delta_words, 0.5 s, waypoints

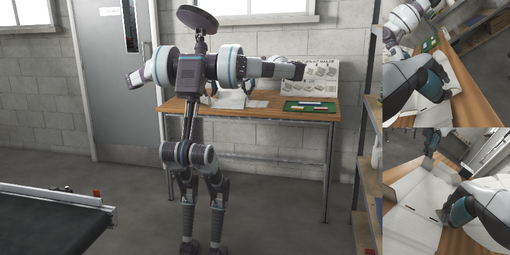R 396 623 2558, -4 100 1, -94 -4 34, 0, tips 22 47 152, 31 64 154, 6 64 154. L 98 597 2462, 4 100 -2, -95 4 32, 22, tips 21 -37 153, 30 -80 155, 6 -80 154. Base. Camera 1519, -2 33 95, 100 5 0

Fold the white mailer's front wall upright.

R right 0 tipaway 0t504524491i498487494m501491495 L left 1 down 33 tipaway 0 close 15t500494500i500510500m500509500 B500500500
